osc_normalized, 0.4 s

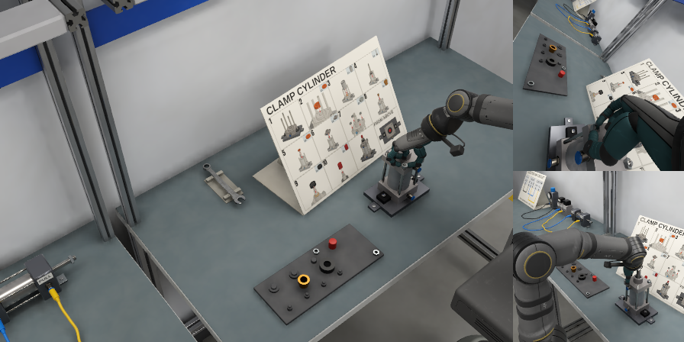R 433 108 138, 0 0 -100, 71 70 0, 7, tips 16 25 90, 15 51 92, 6 37 60. Base. Camera -191 990 1220, 56 -40 -72, -61 -79 -3

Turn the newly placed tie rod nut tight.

[0.000, 0.000, 0.000, 0.000, 0.000, 0.000, 0.87, -0.078, 0.014, -0.003, 0.059, -0.024, -0.003, 0.000, 0.000, 0.000, 0.000, 0.000, 0.000]
